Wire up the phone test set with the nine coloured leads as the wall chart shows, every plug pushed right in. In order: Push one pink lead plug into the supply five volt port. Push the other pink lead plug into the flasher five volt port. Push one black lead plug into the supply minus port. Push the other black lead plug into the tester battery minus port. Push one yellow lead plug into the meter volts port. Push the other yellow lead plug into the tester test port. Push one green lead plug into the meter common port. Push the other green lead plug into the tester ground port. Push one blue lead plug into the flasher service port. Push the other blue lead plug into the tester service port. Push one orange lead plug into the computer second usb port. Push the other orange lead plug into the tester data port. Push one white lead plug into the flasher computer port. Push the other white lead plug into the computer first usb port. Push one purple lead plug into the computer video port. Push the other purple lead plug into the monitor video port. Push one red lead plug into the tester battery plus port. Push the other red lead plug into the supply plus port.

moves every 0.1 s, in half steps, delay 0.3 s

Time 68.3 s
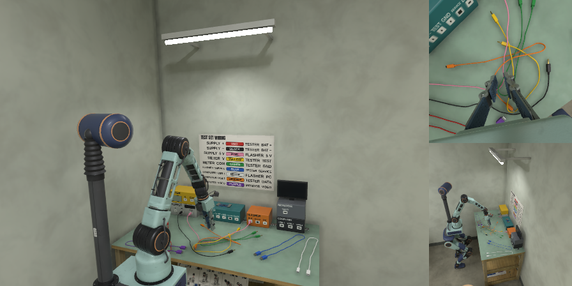C508 R494668596519596518568501426020e461544520

R573512408497518502500
R554522430497512502500
R526534465
R509534488497502500500
R502518499
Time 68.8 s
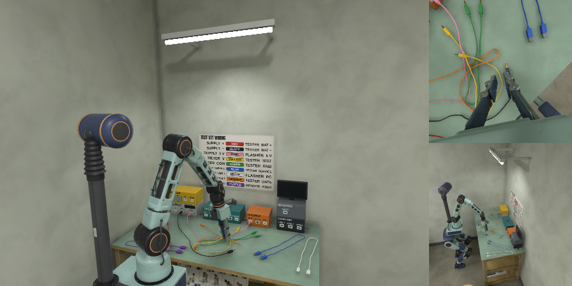C508 R514670570518597513555501416020e465541509

hold
hold
hold
hold
R502524503
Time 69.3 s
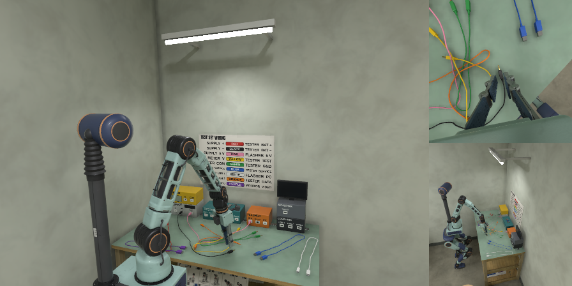C508 R516675567518598512553500415020e468543510

R505548504
R505552504
R501534502500498500500
R500518500
R500506500500500500480
R500500500
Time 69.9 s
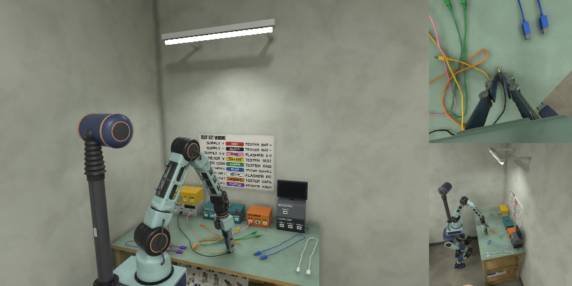C508 R517684568518598511554500416020e473547516

hold
hold
hold
hold
R500496500
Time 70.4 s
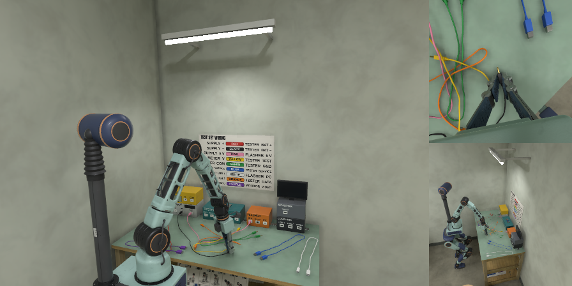C508 R517685568518598511554500416010e473547517

R500478500
R498456504
R488438527500494500500
R476434554500486500500
R466456580498480501500
